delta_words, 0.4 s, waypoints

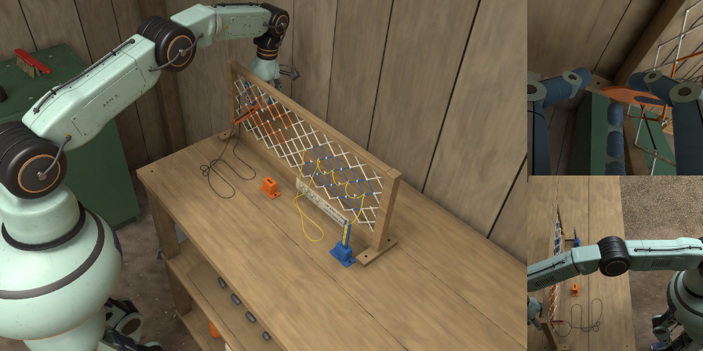R -18 795 1184, -12 99 -9, -79 -15 -60, 40, tips 0 -35 147, 21 12 146, -21 12 147. Base. Camera 1742, -1 68 74, 100 1 0

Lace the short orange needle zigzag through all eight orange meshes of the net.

R left 1 down 2 away 1 tipaway 0 close 1t500500500i499499499m500500500 B500500500
